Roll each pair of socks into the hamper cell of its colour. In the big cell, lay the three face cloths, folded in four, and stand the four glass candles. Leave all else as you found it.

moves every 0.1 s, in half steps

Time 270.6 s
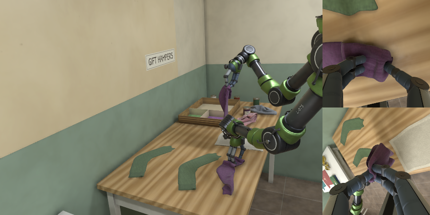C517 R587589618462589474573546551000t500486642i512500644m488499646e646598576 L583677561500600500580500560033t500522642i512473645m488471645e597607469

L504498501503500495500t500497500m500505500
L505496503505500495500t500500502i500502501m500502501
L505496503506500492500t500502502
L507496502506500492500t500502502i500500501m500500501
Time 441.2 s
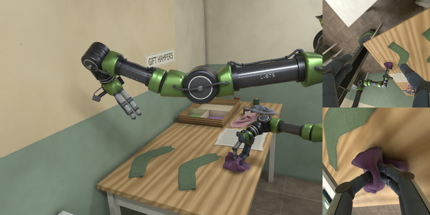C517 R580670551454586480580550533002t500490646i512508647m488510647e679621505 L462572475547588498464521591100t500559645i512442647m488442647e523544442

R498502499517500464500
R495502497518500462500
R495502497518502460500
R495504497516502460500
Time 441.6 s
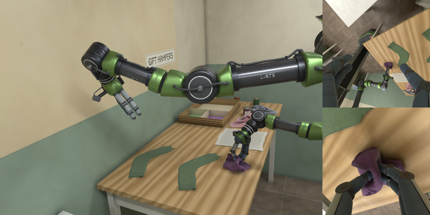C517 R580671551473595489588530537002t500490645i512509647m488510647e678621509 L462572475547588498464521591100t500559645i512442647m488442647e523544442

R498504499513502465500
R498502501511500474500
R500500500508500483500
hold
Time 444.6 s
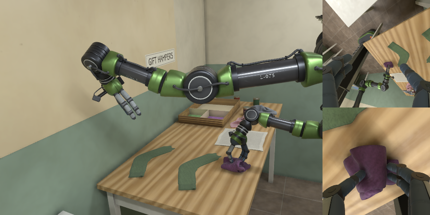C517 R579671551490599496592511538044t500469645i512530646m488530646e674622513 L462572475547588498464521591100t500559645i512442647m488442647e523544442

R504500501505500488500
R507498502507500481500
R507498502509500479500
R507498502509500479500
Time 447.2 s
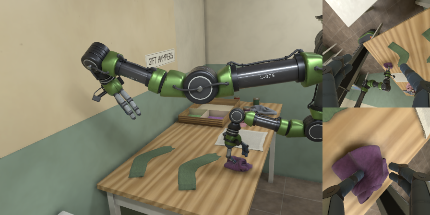C517 R583669552534593514586464535057t500462646i512536647m488536647e660622520 L461572475547588498464521591100t500559645i512442647m488442647e523544442

R509470504t500466497i500524500m500525500
R509460504t500470496i500518500m500518500
R507454502497498505500t500478496
R500454500495496512500t500499500
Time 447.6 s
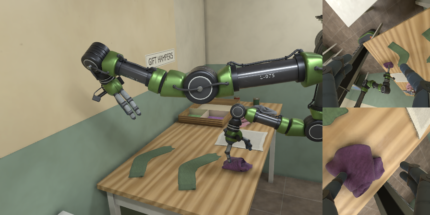C517 R584663553532594513587465536112t500428643i512557647m488557647e660622520 L462572475547588498464521591100t500559645i512442647m488442647e523544442

R493458496489492522500t500509503
R486462494487488529500t500512503
R483464490484486532500
R481466491483486534500
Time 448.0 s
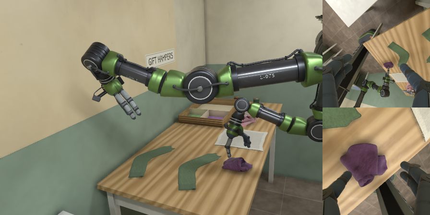C517 R581657552517598508588481543101t500440646i512558647m488558647e663622520 L462572475547588498464521591100t500559645i512442647m488442647e523544442

R481470491484488532500
R484476494489490526500
R491484496492494517500
hold
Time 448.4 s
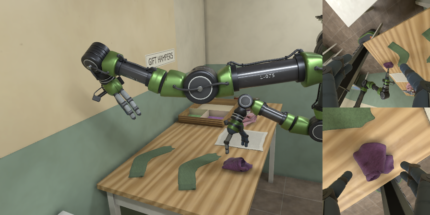C517 R578654550504600502587496549100t500440646i512558647m488558647e665622519 L462572475547588498464521591100t500559645i512442647m488442647e523544442

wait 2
R502498499
hold
R500498500t500503500i500497500m500497500 L504500501t500496500i500503500m500503500
R487490506t500511500i500489500m500489500 L506514507501502504500t500488500i500511500m500511500
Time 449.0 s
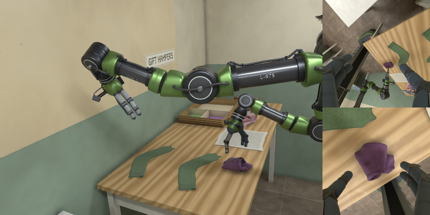C517 R578653550503600502587497549097t500442646i512556647m488556647e665622519 L462572475547588498464521591096t500557645i512444647m488443647e523544442

R470478511498498501500t500512500i500489500m500489500 L506532515502506508500t500488500i500512500m500511500
R441460521499498502500t500511500i500489500m500489500 L508558527504512513500t500488500i500512500m500511500
R418444527499496502500t500511500i500489500m500488500 L508582535505518517500t500488500i500512500m500511500
R401436534499496504500t500512500i500488500m500488500 L509598541506522521500t500488500i500512500m500512500
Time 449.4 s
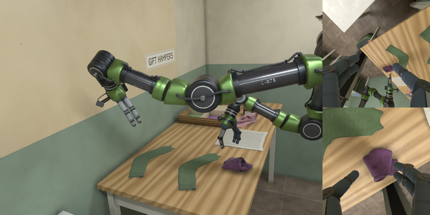C517 R568647554502600501587498550068t500457646i512542647m488542647e657621523 L462582479540591497469517594066t500541645i512459647m488458647e525551443

R394434536497496505500t500512500i500488500m500488500 L510604545506524523500t500488500i500512500m500512500
R388440538497496505500t500512500i500488500m500488500 L511606547507524525500t500494500i500511500m500512500
R384450539499496502500t500505499i500496499m500496499 L510606545507524525500t500495500i500505500m500505500
R380462540499496502500t500502500i500498500m500498500 L511608547505522526500t500496500i500504500m500505500
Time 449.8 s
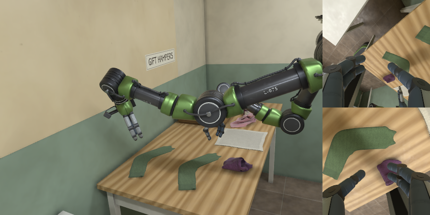C517 R550638560501600500585500552045t500468645i512531646m488531646e639617532 L463599487527596496480510598046t500532646i512470647m488469647e531565446

R376472541501496502500t500505499i500496499m500496499 L510608545505522526500t500495499i500503499m500503499
R375480541501496502500t500512497i500490498m500490498 L510608545507522525500t500498500i500502500m500503500
R375482541501496502500t500502500i500499500m500499500 L510608545507524525500t500496499i500504499m500504499
R376484541501496502500i500501501m500501501 L510608545507524525500t500500501i500501500m500501500
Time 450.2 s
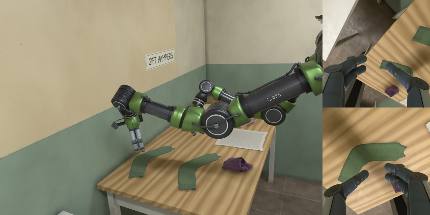C517 R530635567501600500584500554035t500474644i512526646m488526646e621607540 L464617494514599497492504600038t500528645i512473646m488473646e537576449

R378486540501496502500 L510606545507524525500t500501500
R394488536 L509592539506520523500
R414490528501498502500 L509572531505516519500i500499500
R447492517 L508546521
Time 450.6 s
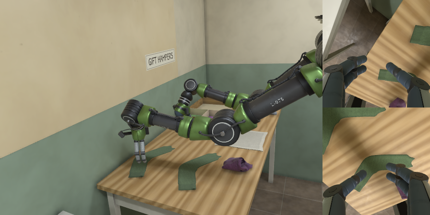C517 R513634573501600499583500555040t500471645i512528647m488528647e607594546 L464632500502600499502501600040t500529645i512473646m488473646e543583450

R474494509
L503506503501502504500
hold
hold
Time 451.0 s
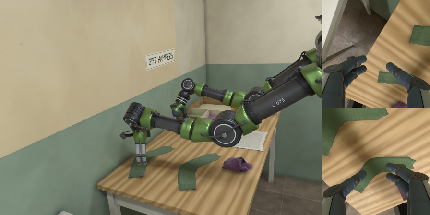C517 R511633573500600500583500555040t500471645i512528647m488528647e604590547 L464634501500600500504500600040t500529645i512472646m488472646e544585450

hold
hold
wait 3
L502498499 B501497500
B505486500
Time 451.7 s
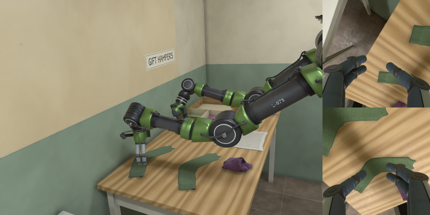C517 R511633574500600500583500555040t500471645i512528647m488528647e604590548 L464634502500600500504500600040t500529645i512472646m488472646e544585451

B509471500
B514458500
B516451499
B516450499
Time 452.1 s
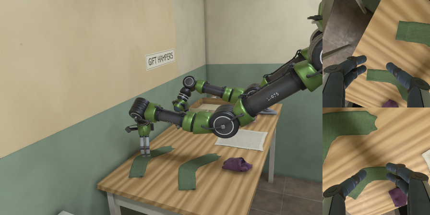C517 R515634594500600500583500555040t500471645i512528647m488528647e607590565 L468634522500600500504500600040t500529645i512472646m488472646e547584468

B514456499
B511468500
B506484500
B504497500
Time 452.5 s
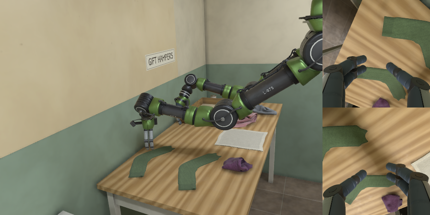C517 R518634607500600499583501555040t500471645i512528647m488528647e610591580 L471634535499600499504501600040t500529645i512472646m488472646e550585483

B511502500
B523501500
B533500500
B538499500
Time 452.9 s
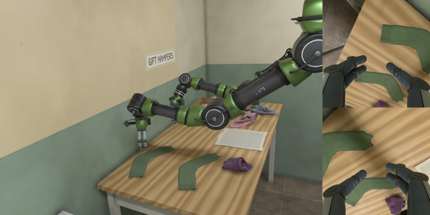C517 R508633610500600500583500555040t500471645i512528647m488528647e602590583 L461634538500600500504500600040t500529645i512472646m488472646e542584487

B538499500
B534499500
B526500500
B516500500
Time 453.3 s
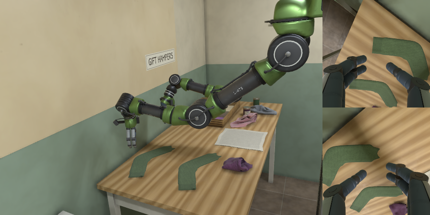C517 R495634618500600499583500555040t500471645i512528647m488528647e590591591 L449634546500600500504500600040t500529645i512472646m488472646e530585494

hold
hold
L506496500
hold
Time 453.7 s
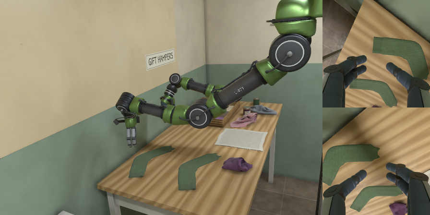C517 R496633618500600500583500555040t500471645i512528647m488528647e589591591 L450633546499600500504500600040t500529645i512472646m488472646e529585495

hold
R498502501
hold
hold
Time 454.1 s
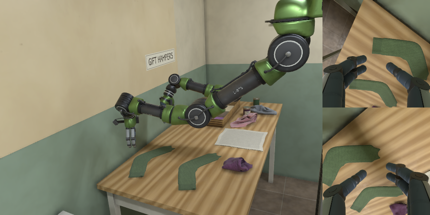C517 R495634618500600500583500555040t500471645i512528647m488528647e589590592 L449634546500600500504500600040t500529645i512472646m488472646e529584495

hold
R504500499 L504500499
R502512499e495506504 L502512499e495504504
R500528500e495524504 L502528499e495522504
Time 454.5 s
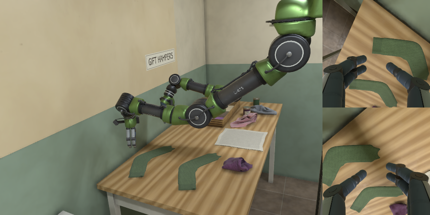C517 R496634618500600500583500555040t500471645i512528647m488528647e589591592 L449635546500600500504500600040t500529645i512472646m488472646e529585495

R502548499e497540503 L502546499e497540503
R502562499e497550503 L502562499e496548501
R504564499e497552503 L502564499e496550501
R504560499e497552503 L504560499e496550501
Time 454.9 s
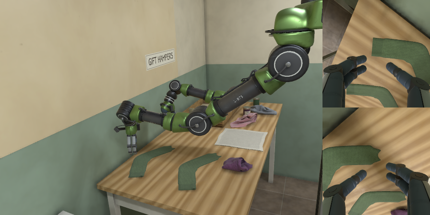C517 R496644618500600500583500555040t500471645i512528647m488528647e589598592 L449644546500600500504500600040t500529645i512472646m488472646e529592495

R502552499e497550503 L504552499e497550503
R502554499e497550503 L504552499e497550503
R502548499e495550504 L502548499e495548504
R502538499e495546504 L502538499e495544504
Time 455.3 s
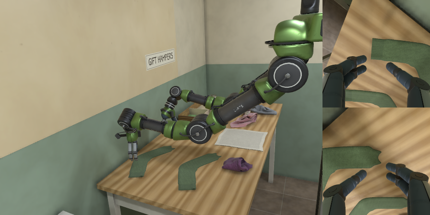C517 R496653618500600500583500555040t500471645i512528647m488528647e589607592 L449653546500600500504500600040t500529645i512472646m488472646e529601495

hold
hold
hold
hold
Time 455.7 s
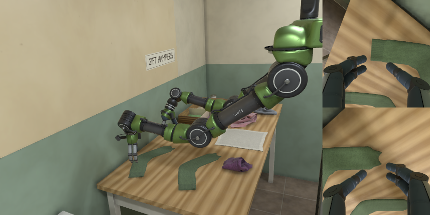C517 R495654618500600500583500555040t500471645i512528647m488528647e588611592 L449655546499600500504500600040t500529645i512472646m488472646e529606495

R504512501 L503510497
R504524501 L503524495502500499500
R506542500499502502500 L501542489504502499500
R506556500 L501556487
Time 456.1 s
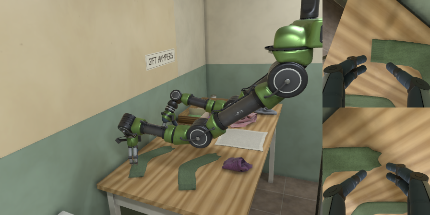C517 R496659618499600499584501555040t500471645i512528647m488528647e589612592 L449659545500600501504499600040t500529645i512472646m488472646e529606494

R508566500497502505500 L501566483504502501500
R508570500497502505500 L502570485506502500500
R508572500497502505500 L502570485
R506570500 L503568487504502499500
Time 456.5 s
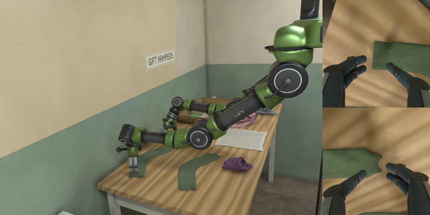C517 R497670618497600498584504554040t500471645i512528647m488528647e591614591 L448670543500600503505496600040t500529645i512472646m488472646e528607493

R504560501499502502500 L502560491
R504548501 L503548495
R504530499 L503528497
R504514499 L504512499
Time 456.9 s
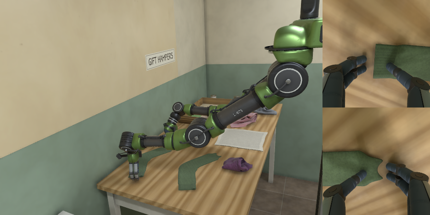C517 R497677618497600497585504553040t500471645i512528647m488528647e592615591 L448677542501600504506496600040t500529645i512472646m488473646e527604493

hold
hold
Li500499501m500499501
hold
Rt500504500i500496500m500496500 Lt500496501i500503501m500503501
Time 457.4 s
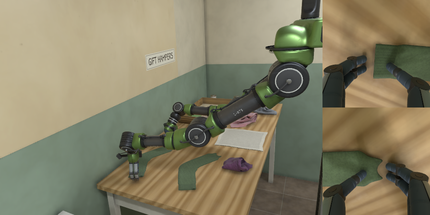C517 R497677619497600498585504553039t500471645i512528646m488528646e591614591 L448677542500600504506496600040t500529645i512472646m488473646e526604493

R499504496t500505500i500495500 L504504501t500496500i500504500m500504500
R496504495m500495500 L505506505502500499500t500495500i500505500m500505500
R494504493499500502500t500505500i500496500m500496500 L504506507t500495500i500505500m500505500
R494504493t500505500i500496500m500496500 L505506509504500499500t500495500i500505500m500505500
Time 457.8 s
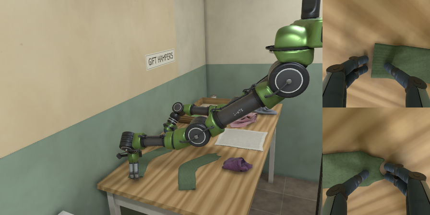C517 R496677618496600498585504553029t500477645i512524646m488524646e591614591 L448677543500600504506496600030t500524646i512476646m488477646e526603493

R494504493t500504500i500496500m500496500 L505504509t500495500
R496504493499500502500t500504500i500496500m500496500 L507504509504500501500t500495500i500504500m500504500
R496504493497500503500t500505500i500496500m500496500 L506504507t500495500i500504500m500504500
R496504493i500496500m500496500 L506504507t500495500i500504500m500504500
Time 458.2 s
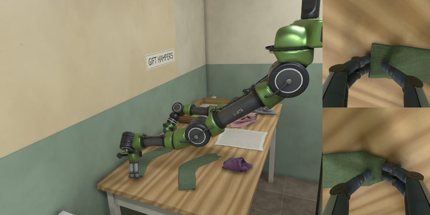C517 R495677617495600497585506553020t500483645i512520646m488520646e591614591 L448677544500600506506494600021t500518646i512481646m488481646e526604493

R496504495497500505500t500504501i500496501 L506504507504500499500t500495500i500504500m500504500
R496504495t500504501m500497501 L506504507504500499500t500495500i500504501m500504501
R496504495497500505500t500505500i500496501m500497501 L506504507506500498500t500495500i500504501m500504501
R496504493497500505500t500506499i500495500m500496500 L504506507506500498500t500495500i500504500m500504500
